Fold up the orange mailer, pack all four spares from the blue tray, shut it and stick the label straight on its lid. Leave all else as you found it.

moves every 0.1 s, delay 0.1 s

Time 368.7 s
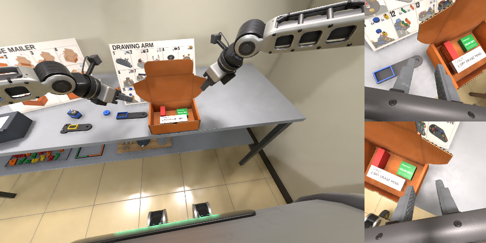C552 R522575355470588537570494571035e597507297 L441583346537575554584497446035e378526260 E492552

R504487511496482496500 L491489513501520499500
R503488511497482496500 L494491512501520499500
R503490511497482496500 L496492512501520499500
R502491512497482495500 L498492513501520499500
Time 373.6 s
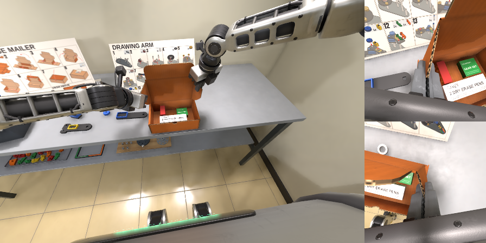C552 R515584360487594530585495553002e578506307 L457589352518563576596505473002e387540273 E492552

R494501497501519503500e497505503 L506502500502480497500
R494501497501519503500e493501503 L506502500502481497500
R494501497501519503500 L506502500502481497500
R495502496503517503500 L505503498503483498500
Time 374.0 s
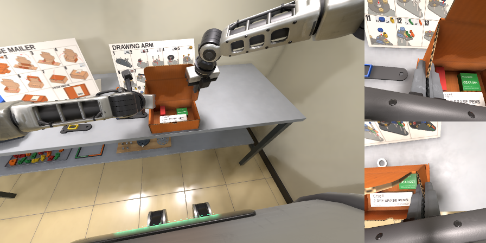C552 R513585359492593535596498527002e576506308 L460590351498560580600502502002e395546279 E492552

R498505493508510503500 L503506496508490499500e514512506
R500508491513503502500e508505499 L502508494513497501500
R501509490514500502500e512513500 L501509493514499502500
R501509490514500502500 L501509493514499502500
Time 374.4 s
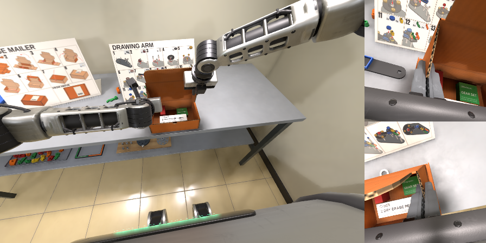C552 R512587356494588548599501511002e576506309 L462591350486549586599499517002e401552282 E492552

R501510490514500502500 L500510493514500502500
R501509491513500502500 L500509494513500502500
R500506495 L500506496
L500503499502499501500
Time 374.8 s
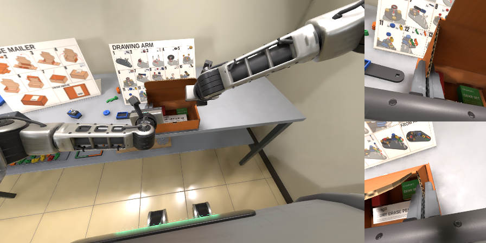C552 R512590352492575566599501511002e579512309 L462595347485529594599498517002e403559280 E492552

R500501500499500500500
hold
hold
R499501502499500500516
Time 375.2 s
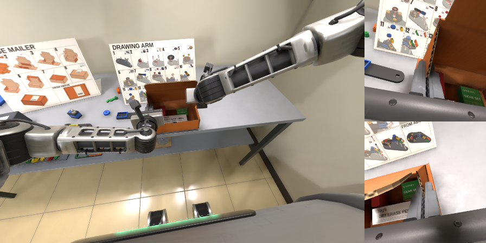C552 R512590352491574567599502511002e579513309 L462595347484527595599498517002e403560280 E492552

R499498502499499500500
R501483489499498499500
R504467477499497498503e511475488 L500501500499500500500
R506464480499492495500e513469484
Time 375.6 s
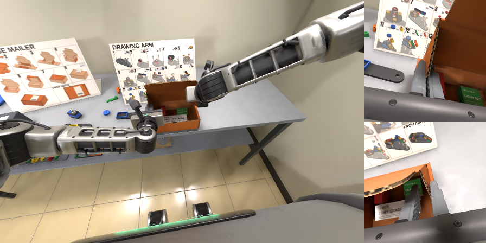C552 R512586349491574566599501513022e580511308 L462595347484527595599498517002e403560280 E492552

R506468491498487491500e513472483
R506472498497484489500e514476483
R506473500497484489505e513481484
R506474500498484490500e515490486
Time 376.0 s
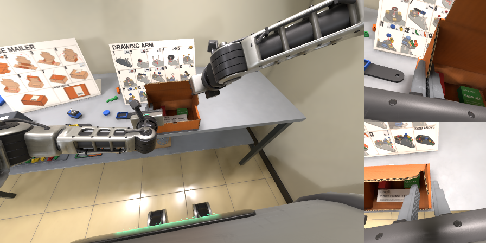C552 R515572345488577562594490532027e585499302 L462595347484527595599498517002e403560280 E492552

R505475500498484490500e515495488
R504477501497483490500
R501479502497483489503
R497482503498483489500
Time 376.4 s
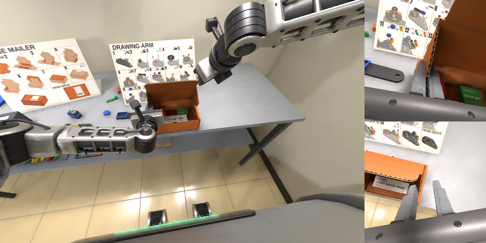C552 R517562345485582556581478554030e591496296 L462595347484527595599498517002e403560280 E492552

R492486503498483489500
R487490505498484490500
R484494506498484490500
R482496506498483490500
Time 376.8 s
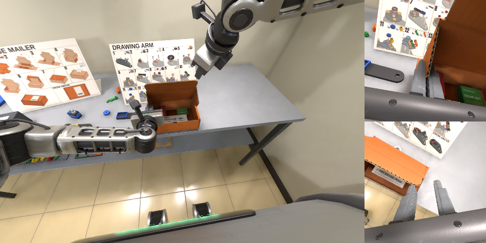C552 R513556346485586550562469572029e588492296 L462595347484527595599498517002e403560280 E492552

R480497506498483490500
R479498506498484490500e475495509
R479498507498484489500
R480497507498483489500
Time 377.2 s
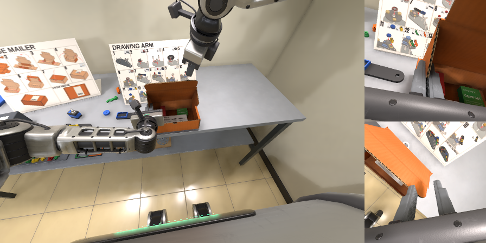C552 R504555349487589543537464586029e579491300 L462595347484527595599498517002e403560280 E492552

R480498506498483490500
R480502506498484490500
R478507506498484490500
R477516504498483490500
